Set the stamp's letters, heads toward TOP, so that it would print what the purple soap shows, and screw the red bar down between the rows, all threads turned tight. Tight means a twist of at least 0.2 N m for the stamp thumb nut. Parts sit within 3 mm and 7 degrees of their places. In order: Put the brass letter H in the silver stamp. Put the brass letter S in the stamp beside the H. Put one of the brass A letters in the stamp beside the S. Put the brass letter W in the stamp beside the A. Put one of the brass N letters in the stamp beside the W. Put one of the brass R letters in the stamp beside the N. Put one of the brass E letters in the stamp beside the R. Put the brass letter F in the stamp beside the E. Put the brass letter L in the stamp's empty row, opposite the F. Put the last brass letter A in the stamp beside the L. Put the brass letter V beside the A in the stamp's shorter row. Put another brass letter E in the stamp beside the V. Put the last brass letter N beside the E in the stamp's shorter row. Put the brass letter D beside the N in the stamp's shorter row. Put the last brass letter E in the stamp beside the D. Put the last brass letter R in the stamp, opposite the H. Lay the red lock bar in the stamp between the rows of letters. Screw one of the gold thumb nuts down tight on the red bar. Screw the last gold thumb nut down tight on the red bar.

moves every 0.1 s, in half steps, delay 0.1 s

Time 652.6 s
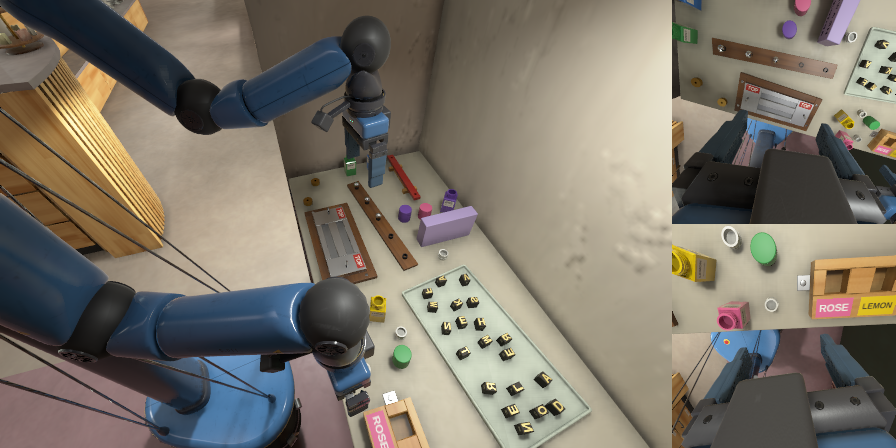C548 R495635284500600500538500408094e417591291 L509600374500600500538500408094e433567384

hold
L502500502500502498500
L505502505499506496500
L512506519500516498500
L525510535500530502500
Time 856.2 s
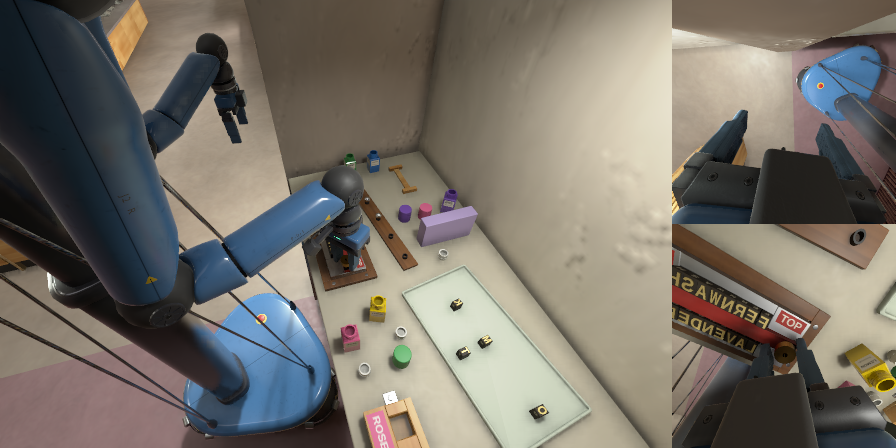C548 R498648349500600501587500451033e434589300 L419625457501600501501501400094e383590389

R500498500500384498500
R500498500500384498500
R500500498500382500500
R500500498500384500500
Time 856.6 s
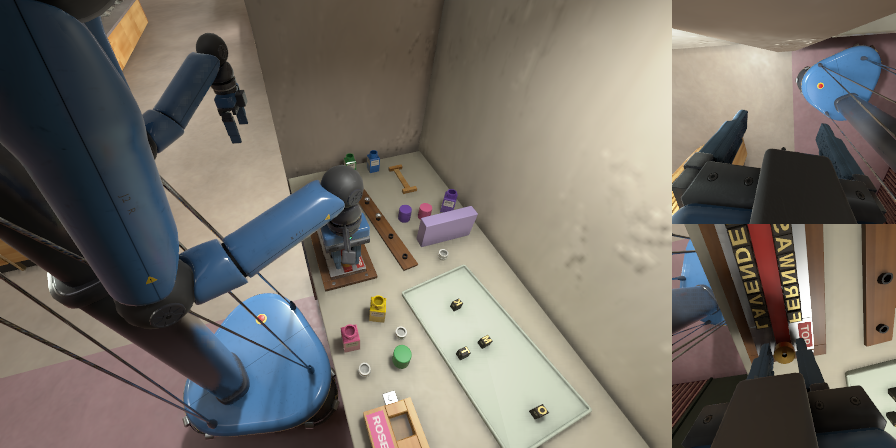C548 R498647349500600500593500536033e434589300 L419625457501600501501501400094e383590389

R500500500500384500500
R500500500500386500500
R500500500500398500500
R500500500500416500467
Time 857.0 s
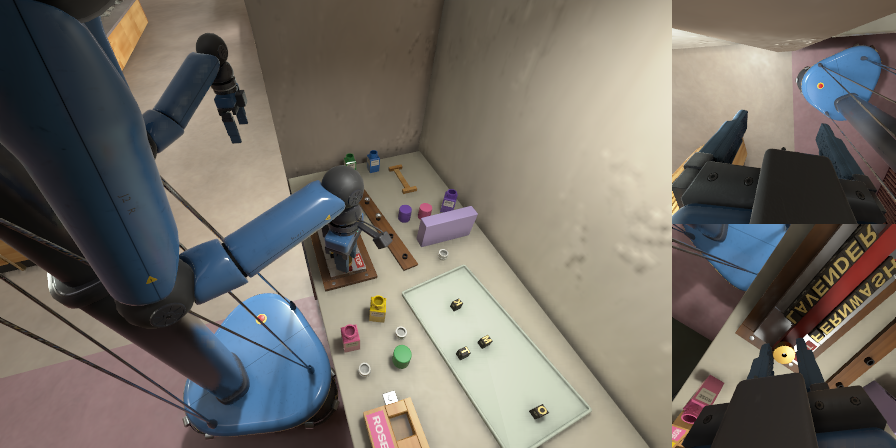C548 R498648349500600500532500595033e434589300 L419625457501600501501501400094e383590389

R500500500500450500500
R500498500500482500500
hold
hold
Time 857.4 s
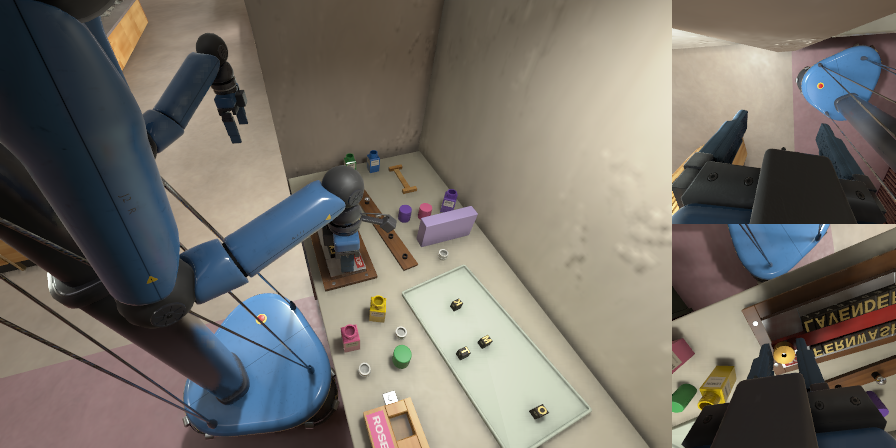C548 R498648349500600500491500600033e434589300 L419625457501600501501501400094e383590389

hold
R500500500500506500500
R500500500500536500500
R500500500500570500500
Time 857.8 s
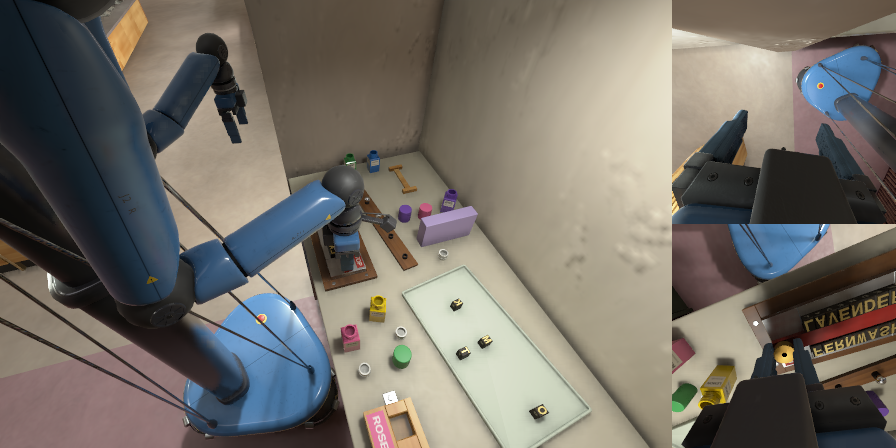C548 R498647349500600500493500600026e434589300 L419625457501600501501501400094e383590389

R500500500500594500500
R500500500500610500500
R500500500500616500500
R500500500500616500500
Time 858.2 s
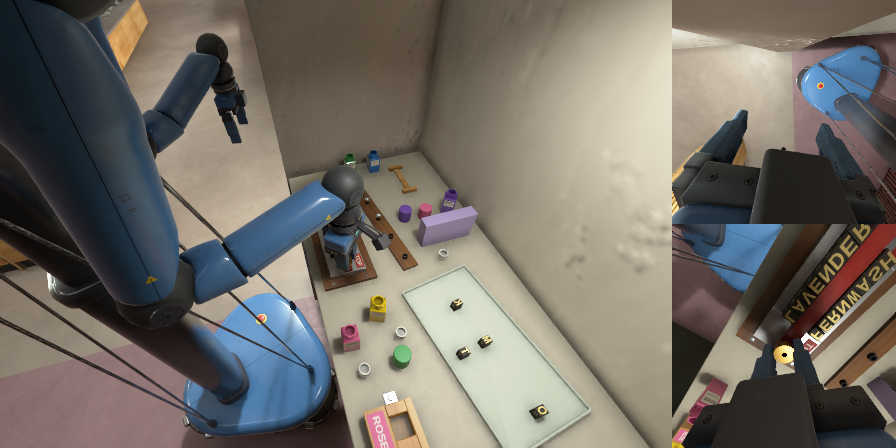C548 R498647349500600500556500583026e434589300 L419625457501600501501501400094e383590389

R500500500500616500500
R500500500500616500500
R500500500500616500500
R500500500500618500500
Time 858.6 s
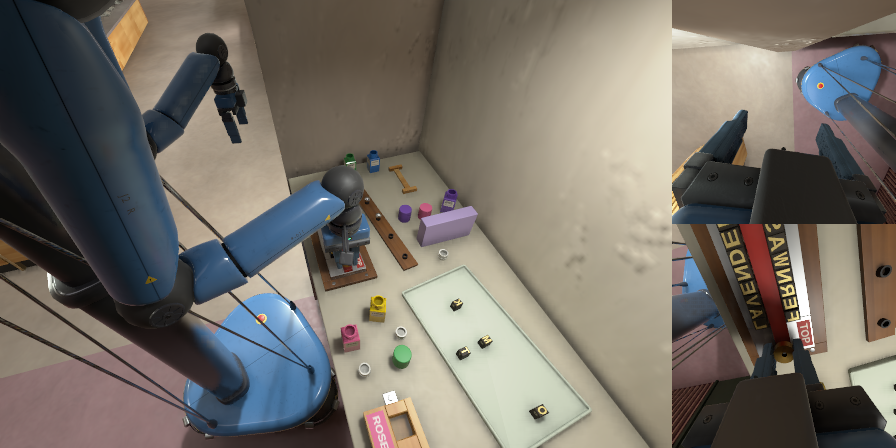C548 R498647349500600500600500510026e434589300 L419625457501600501501501400094e383590389

R500500500500618500500
R498500500500616500500
R498500500500616500500
R498500500500616500500
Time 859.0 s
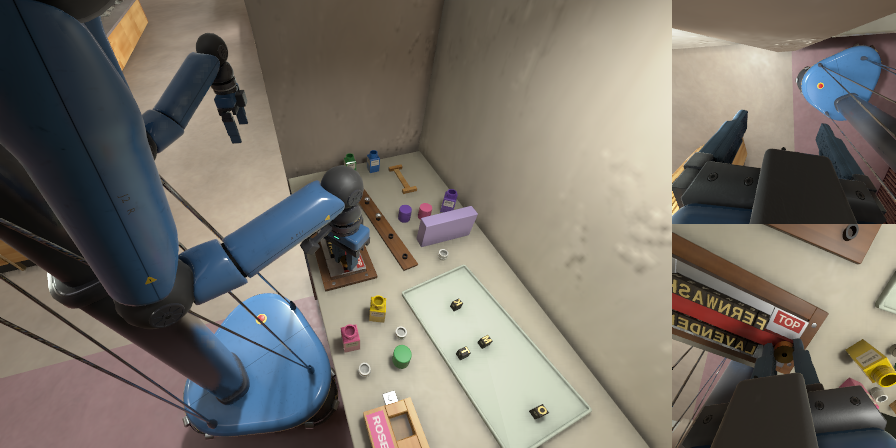C548 R498648349500600500570500429026e434588300 L419625457501600501501501400094e383590389

R498500500500616500500
R500500500500616502500
R500500500500618502500
R500500500500618500500
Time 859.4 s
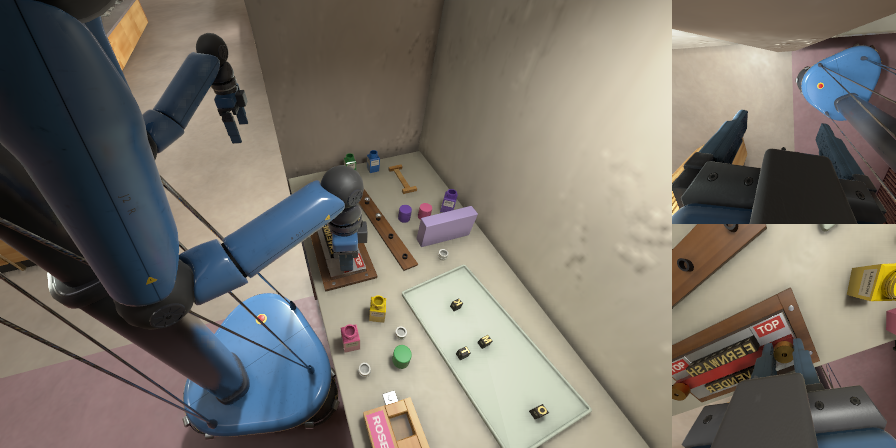C548 R498648349500600500490500401026e434589300 L419625457501600501501501400094e383590389

R498500500500616500500
R498502500500616500500
R498502500500616500500
R498502500500616500500
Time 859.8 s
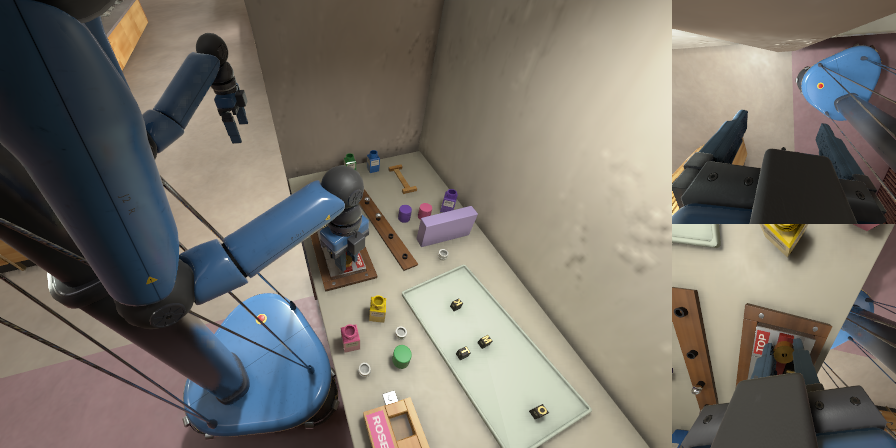C548 R498648349500600500417500445026e434589300 L419625457501600501501501400094e383590389

R500502500500618500500
R500502500500616500500
R500502500500602500500
R500502500500584500500
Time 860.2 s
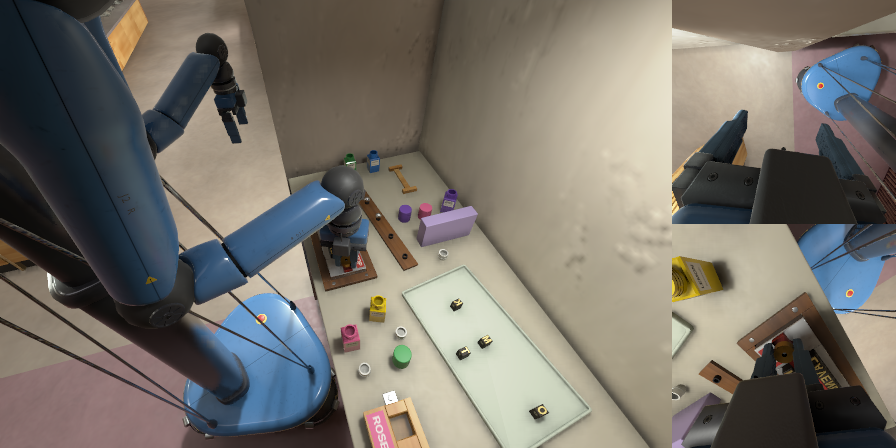C548 R498648349500600500404500529026e434589300 L419625457501600501501501400094e383590389

R500502500500550500500
hold
R500502500500502500500
hold
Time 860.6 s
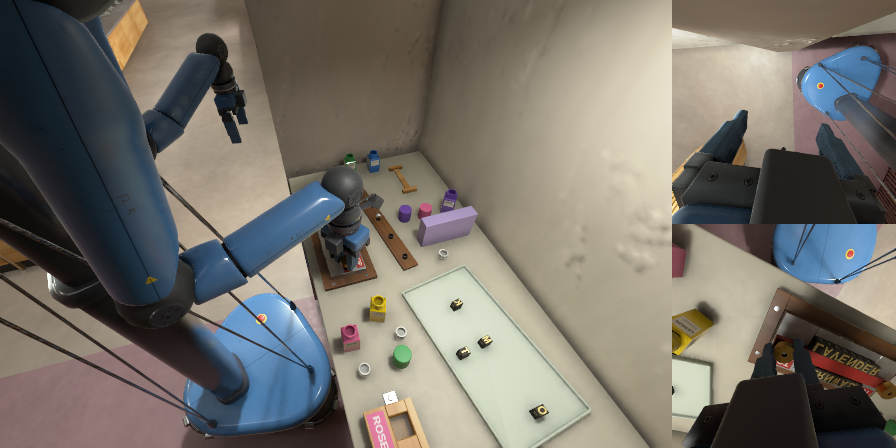C548 R498648349500600500424500564026e434589300 L419625457501600501501501400094e383590389

R500502500500500500510
R500502500500500500507
hold
hold
R500498502500492500500
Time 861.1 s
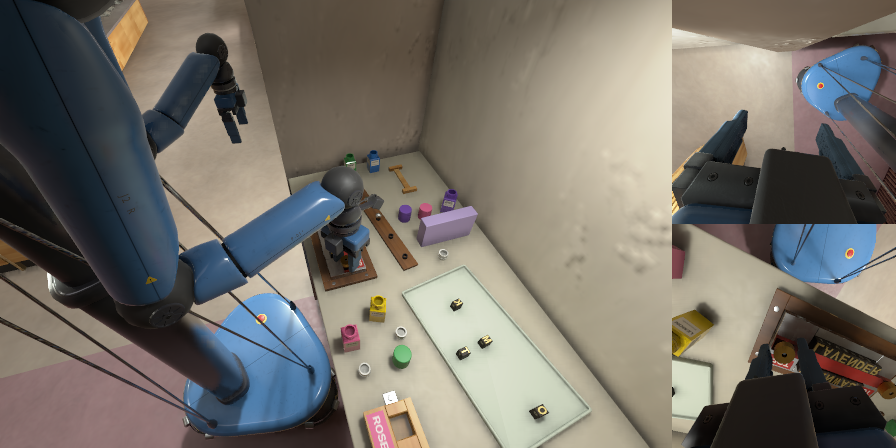C548 R498648349500600500424500565036e434589300 L419625457501600501501501400094e383590389

R500498500500464500500
R500498500500430500500
R498500500500406500500
R500500500500392500500
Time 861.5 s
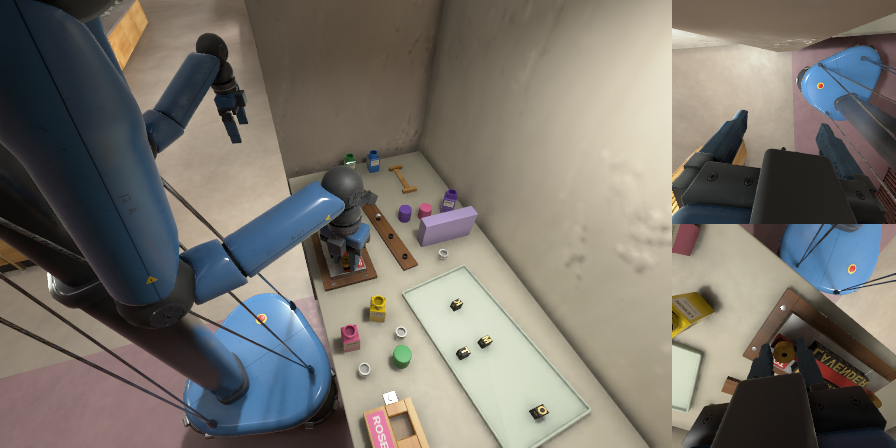C548 R498648349500600500409500542033e434589300 L419625457501600501501501400094e383590389

R500500500500384500500
R500500500500384500500
R500500500500384500500
R500500500500384500500
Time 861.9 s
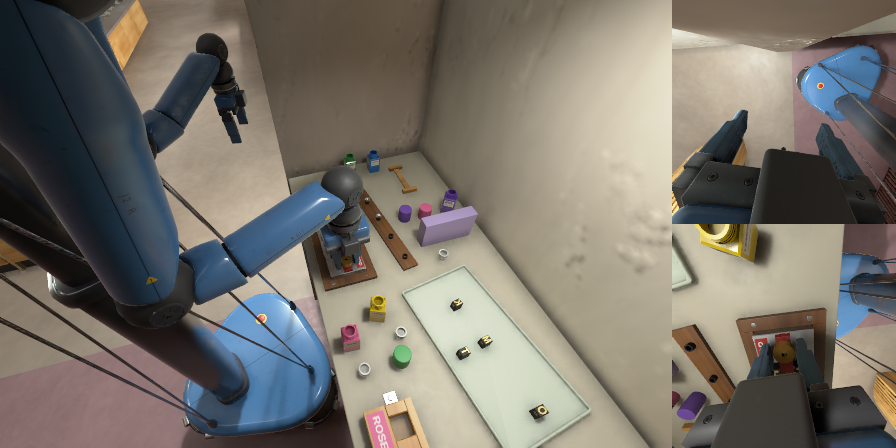C548 R498648349500600500409500459033e434589300 L419625457501600501501501400094e383590389

R500500500500384500500
R500500500500384500500
R500500500500384500500
R500498500500384500500
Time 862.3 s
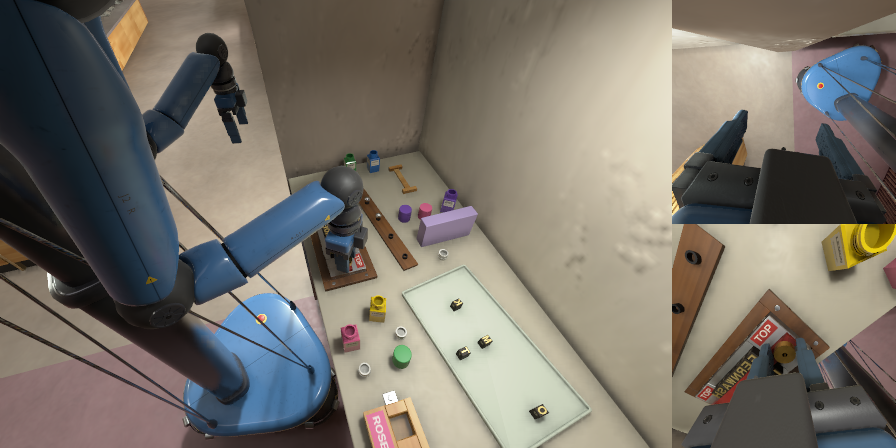C548 R498648349500600500474500404033e434589300 L419625457501600501501501400094e383590389

R500498500500382500500
R500500500500384500500
R500500500500384500500
R500500500500384500500
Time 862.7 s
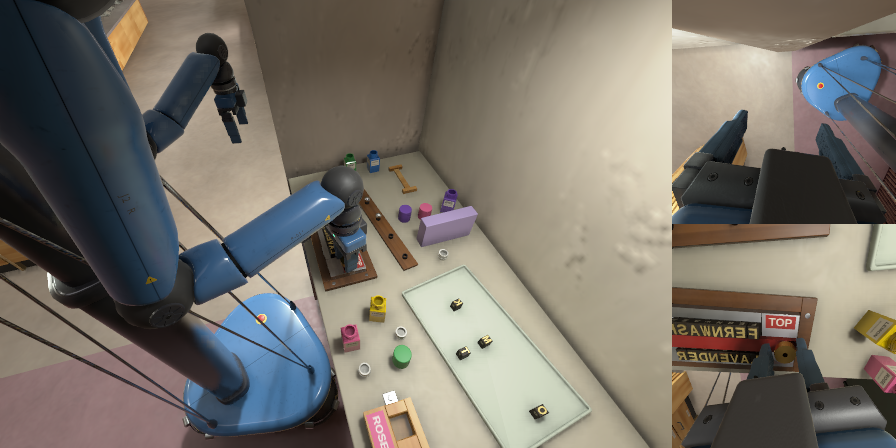C548 R498648349500600500558500418033e434589300 L419625457501600501501501400094e383590389

R500500500500384500500
R500500498500384500500
R500500498500384498500
R500500500500384498500
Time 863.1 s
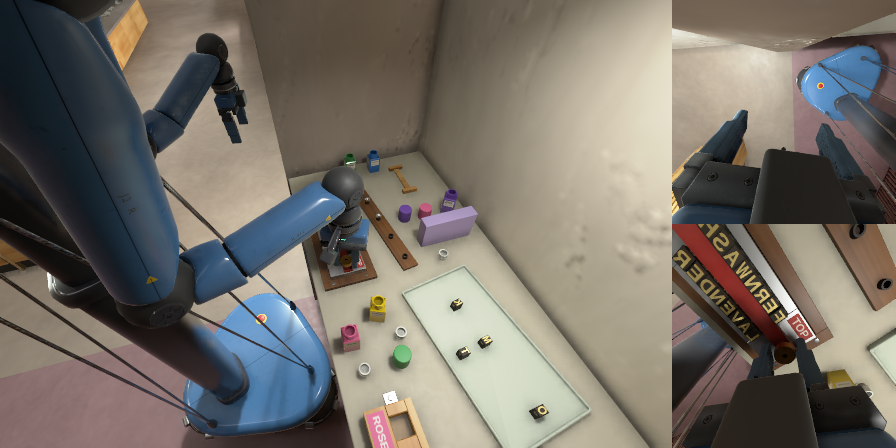C548 R498648349500600501600500493033e434589300 L419625457501600501501501400094e383590389

R500498500500382500500
R500498500500384500500
R500500500500384500500
R500500500500386500500
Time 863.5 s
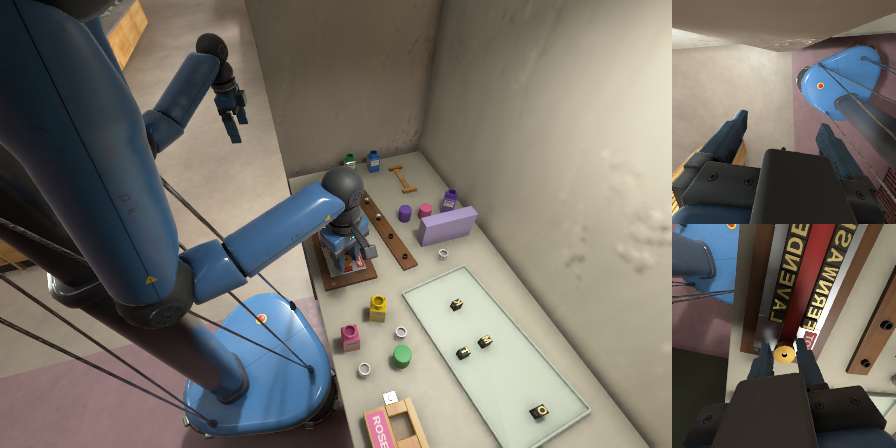C548 R498648349500600500569500573033e434589300 L419625457501600501501501400094e383590389

R500500500500398500500
R500500500500416500467
R500500500500450500500
hold
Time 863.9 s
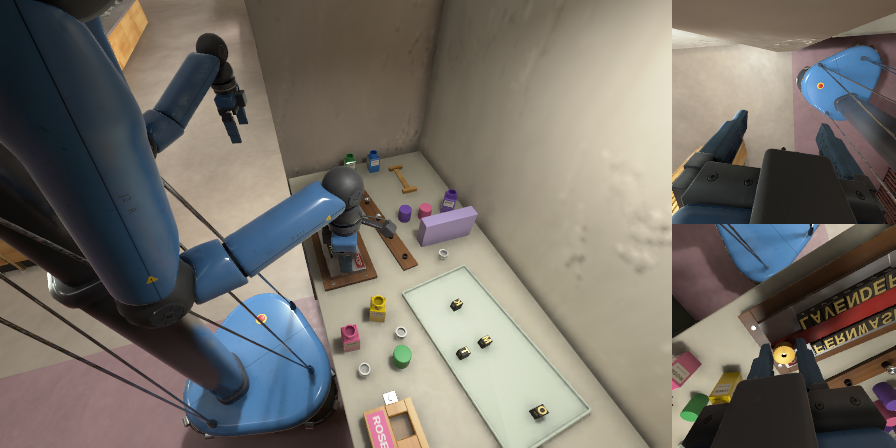C548 R498648349500600500499500600033e434589300 L419625457501600501501501400094e383590389

hold
R500498500500506500500
R500498500500536500500
R500500500500570500500
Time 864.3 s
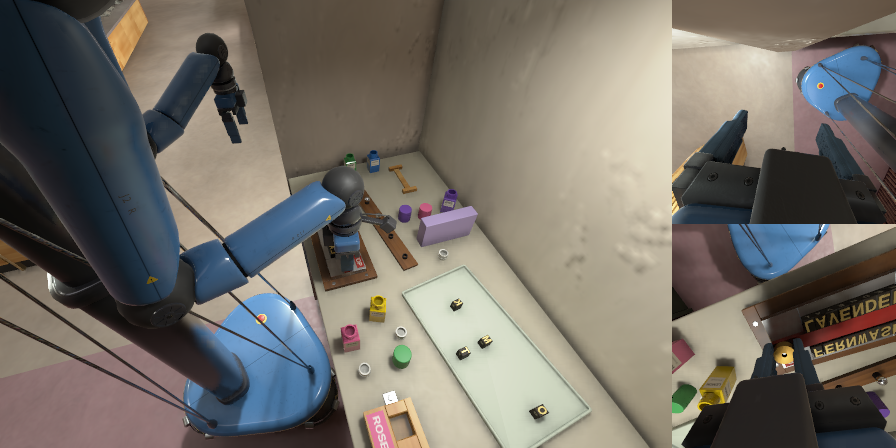C548 R498648349500600500493500600026e434589300 L419625457501600501501501400094e383590389

R500500500500594500500
R500500500500608500500
R500500500500616500500
R500500500500618500500
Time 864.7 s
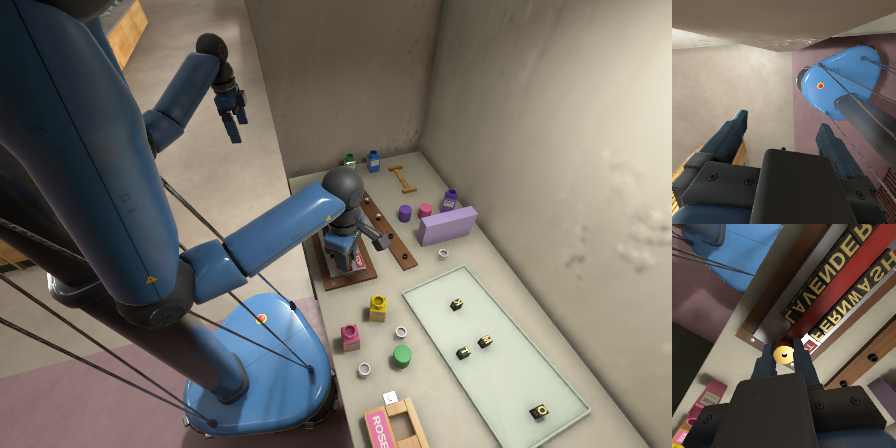C548 R498648349500600500556500583026e434589300 L419625457501600501501501400094e383590389

R500500500500616500500
R500500500500616500500
R500500500500616500500
R500500500500616500500
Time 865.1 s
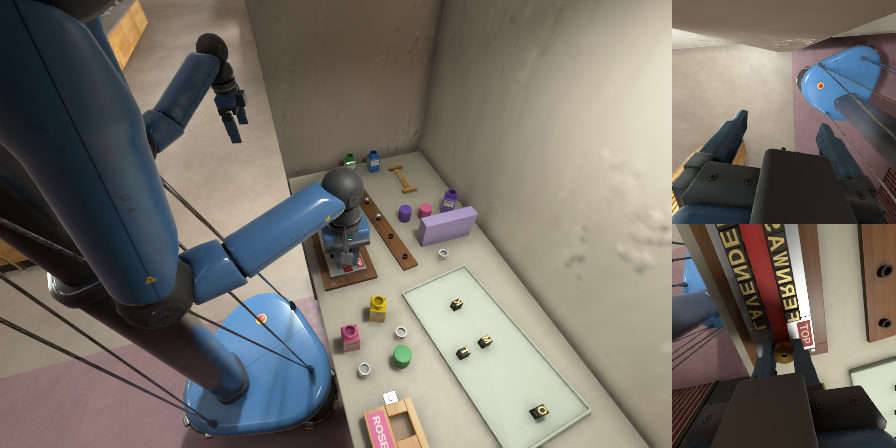C548 R498648349500600501600500509026e434589300 L419625457501600501501501400094e383590389

R500500500500616500500
R498500500500616500500
R498500500500616500500
R498500500500618500500
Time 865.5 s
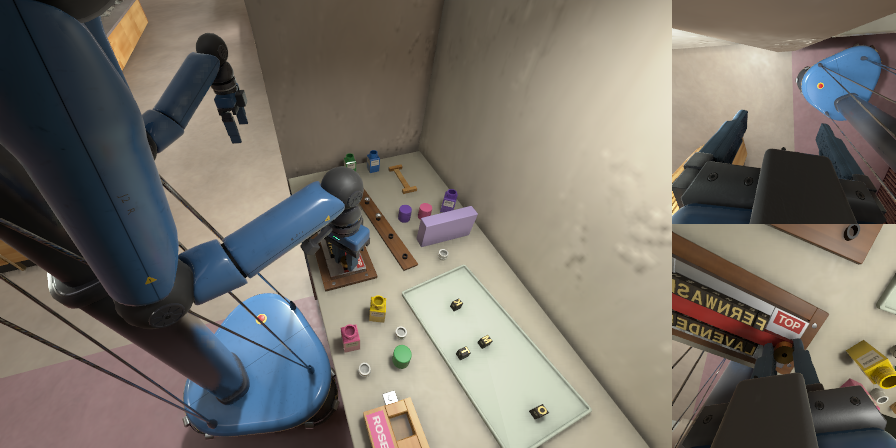C548 R498648349500600500571500429026e434588300 L419625457501600501501501400094e383590389

R498500500500618502500
R500500500500616502500
R500500500500616500500
R500500500500616500500
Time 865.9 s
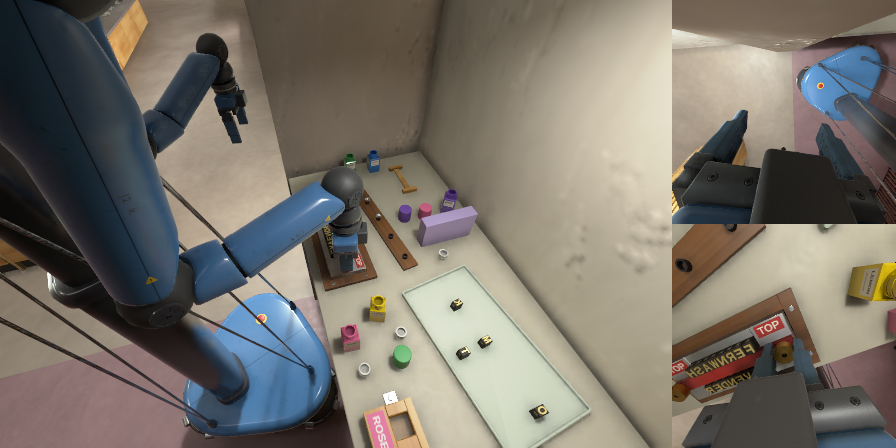C548 R498648349500600500490500401026e434589300 L419625457501600501501501400094e383590389

R498500500500616500500
R498500500500616500500
R498500500500616500500
R498500500500618500500
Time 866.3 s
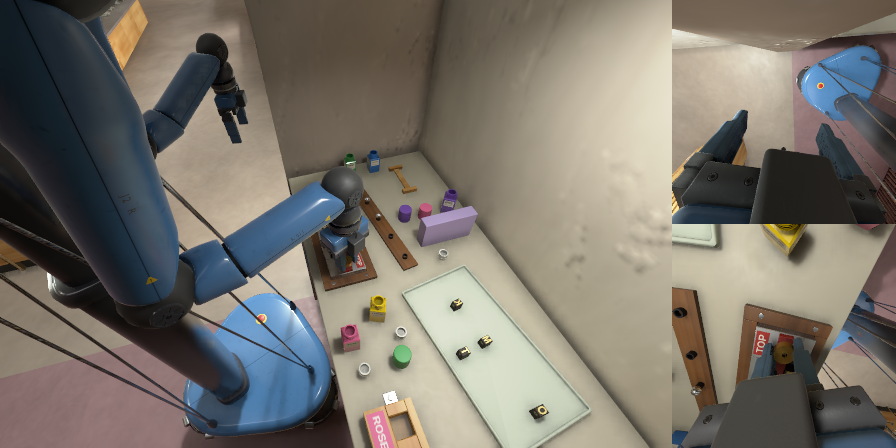C548 R498648349500600500417500445026e434589300 L419625457501600501501501400094e383590389

R500500500500618500500
R500500500500614500500
R500500500500602500500
R500500500500584500500
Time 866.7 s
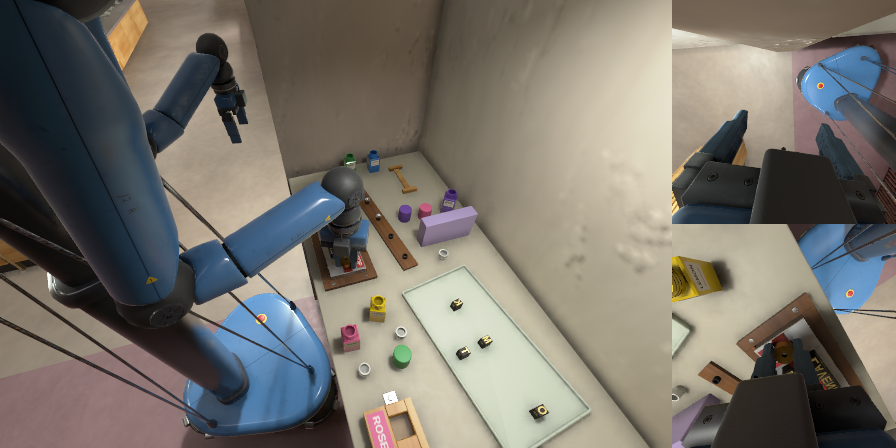C548 R498648349500600500404500529026e434589300 L419625457501600501501501400094e383590389

R500500500500550500500
hold
hold
hold
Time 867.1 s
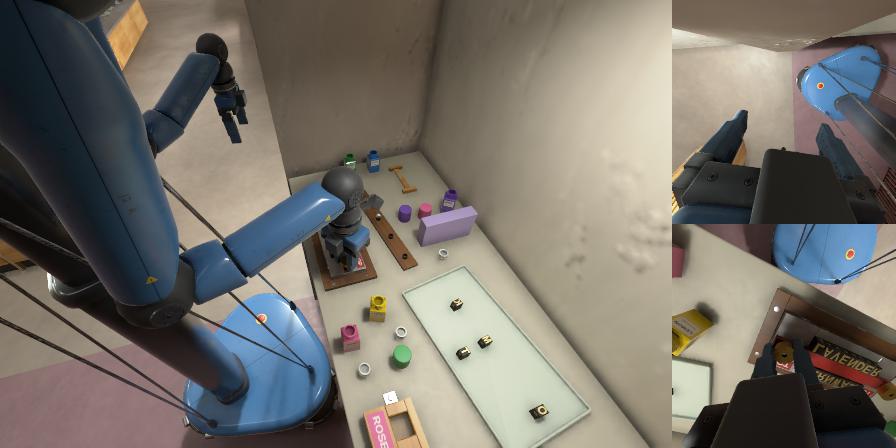C548 R498648349500600500424500564026e434589300 L419625457501600501501501400094e383590389

R500500500500500500510
R500500500500500500507
hold
hold
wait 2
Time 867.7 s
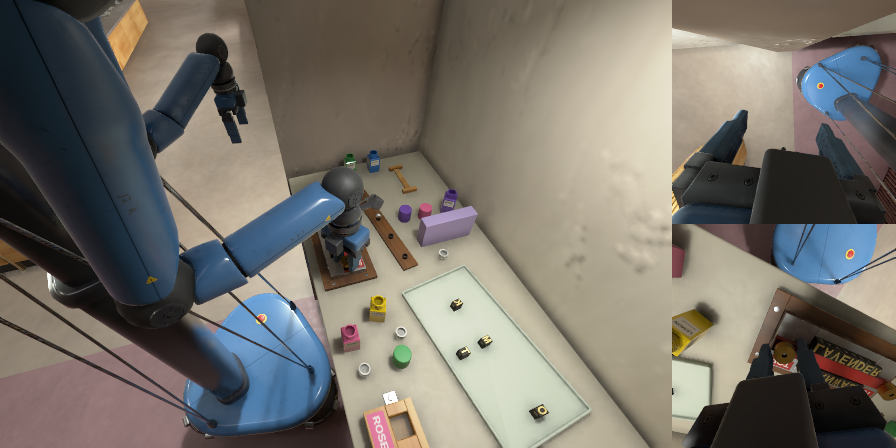C548 R498648349500600500424500564033e434589300 L419625457501600501501501400094e383590389

R498500500500482500500
R498500500500448500500
R500498500500416500500
R500498500500396500500
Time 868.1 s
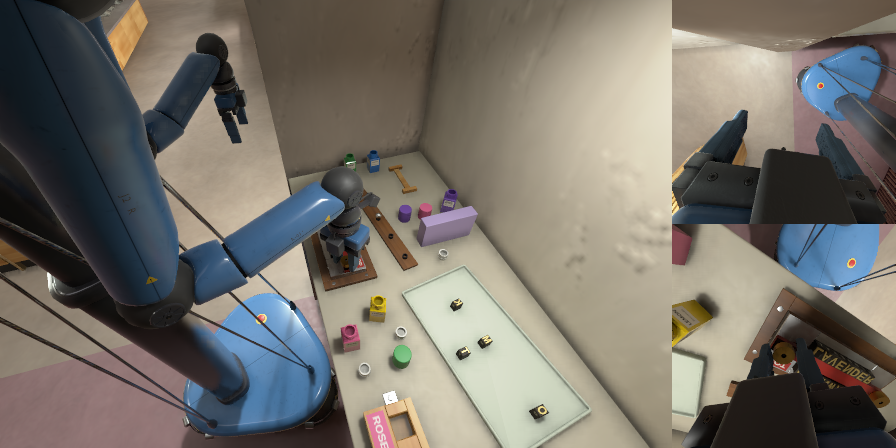C548 R498648349500600500413500550033e434589300 L419625457501600501501501400094e383590389

R500500500500388500500
R500500500500384500500
R500500500500384500500
R500500500500384500500
